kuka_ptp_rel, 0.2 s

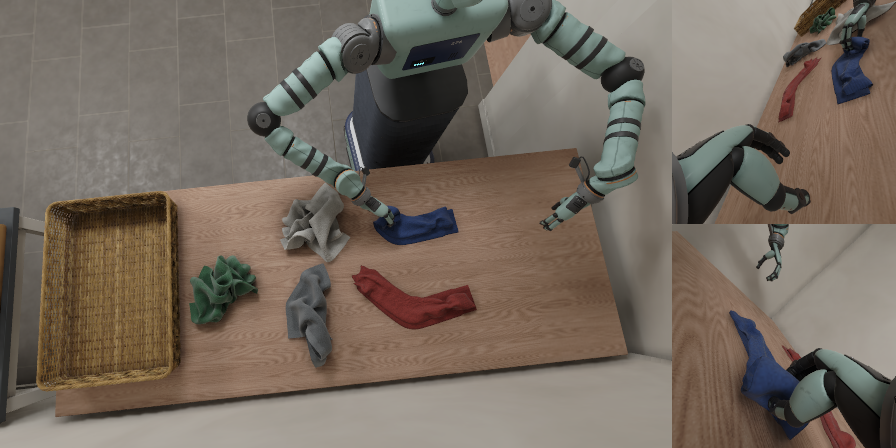R joints 41 78 -61 117 4 -16 77, 490 -217 23, 34 26 -91, 72 55 42, 12, tips 13 30 102, 18 53 104, 4 56 104. L joints 72 63 -52 83 114 -70 0, 608 226 151, 0 -1 -100, -64 77 0, 46, tips 13 -10 105, 18 -69 106, 3 -69 106. Torso joints 212. Base. Camera 700 -414 1186, -19 3 -98, 22 98 -1

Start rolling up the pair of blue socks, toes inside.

R: PTP_REL {A1 -1.51, A2 -0.41, A3 1.51, A4 -0.14, A5 -1.19, A6 0.42, A7 0.13}
R: GRIP(0.2)
R: SET_thumb({thumb_x -0.1, thumb_y 2.1, thumb_z 0.0})
R: SET_index({index_x 0.1, index_y -1.4, index_z 0.4})
R: SET_middle({middle_x 0.0, middle_y -3.0, middle_z 0.1})
L: GRIP(45.8)
